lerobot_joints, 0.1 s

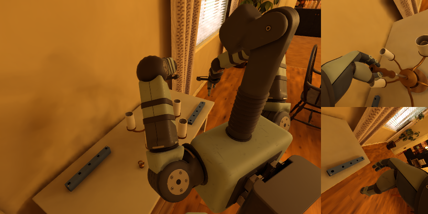R joints 154 18 9 114 43 -4 22, 503 -340 1092, 0 0 -100, 71 -71 0, 63, tips 12 1 105, 20 77 105, 5 77 105, -9 33 55. L joints 140 -8 41 82 41 -19 2, 582 -9 1141, 0 1 -100, -100 0 0, 14, tips 12 -25 104, 20 -50 105, 5 -53 105, -8 -36 47. Torso joints 792. Base. Camera -136 347 1642, 71 -38 -60, -49 -87 -2
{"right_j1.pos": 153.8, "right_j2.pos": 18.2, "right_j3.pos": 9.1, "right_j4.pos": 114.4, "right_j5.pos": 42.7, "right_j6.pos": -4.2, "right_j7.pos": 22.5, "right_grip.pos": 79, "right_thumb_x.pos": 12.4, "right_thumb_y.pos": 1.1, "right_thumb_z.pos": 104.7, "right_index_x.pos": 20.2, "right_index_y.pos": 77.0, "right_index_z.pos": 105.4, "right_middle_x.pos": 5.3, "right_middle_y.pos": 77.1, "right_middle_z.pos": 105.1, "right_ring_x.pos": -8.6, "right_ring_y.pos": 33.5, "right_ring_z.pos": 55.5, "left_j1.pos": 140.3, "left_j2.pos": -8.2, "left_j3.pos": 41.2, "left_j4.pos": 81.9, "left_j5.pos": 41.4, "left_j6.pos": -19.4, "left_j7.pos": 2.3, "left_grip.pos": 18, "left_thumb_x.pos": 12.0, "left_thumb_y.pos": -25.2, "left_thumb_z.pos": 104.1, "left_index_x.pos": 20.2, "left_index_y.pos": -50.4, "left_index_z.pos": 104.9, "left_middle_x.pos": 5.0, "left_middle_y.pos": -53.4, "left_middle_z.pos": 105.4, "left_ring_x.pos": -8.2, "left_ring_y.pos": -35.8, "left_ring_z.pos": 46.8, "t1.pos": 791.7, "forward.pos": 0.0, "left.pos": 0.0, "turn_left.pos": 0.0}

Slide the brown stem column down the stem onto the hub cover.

{"right_j1.pos": 153.8, "right_j2.pos": 18.2, "right_j3.pos": 9.1, "right_j4.pos": 114.4, "right_j5.pos": 42.7, "right_j6.pos": -4.2, "right_j7.pos": 22.5, "right_grip.pos": 79, "right_thumb_x.pos": 12.8, "right_thumb_y.pos": 0.7, "right_thumb_z.pos": 104.7, "right_index_x.pos": 20.2, "right_index_y.pos": 76.3, "right_index_z.pos": 105.4, "right_middle_x.pos": 5.3, "right_middle_y.pos": 77.5, "right_middle_z.pos": 105.0, "right_ring_x.pos": -8.6, "right_ring_y.pos": 33.5, "right_ring_z.pos": 55.6, "left_j1.pos": 140.0, "left_j2.pos": -8.9, "left_j3.pos": 41.2, "left_j4.pos": 82.0, "left_j5.pos": 41.6, "left_j6.pos": -18.7, "left_j7.pos": 2.8, "left_grip.pos": 0, "left_thumb_x.pos": 13.5, "left_thumb_y.pos": -38.0, "left_thumb_z.pos": 100.5, "left_index_x.pos": 19.2, "left_index_y.pos": -45.2, "left_index_z.pos": 103.3, "left_middle_x.pos": 5.4, "left_middle_y.pos": -46.3, "left_middle_z.pos": 102.4, "left_ring_x.pos": -8.1, "left_ring_y.pos": -35.8, "left_ring_z.pos": 46.7, "t1.pos": 791.7, "forward.pos": 0.0, "left.pos": 0.1, "turn_left.pos": 0.0}
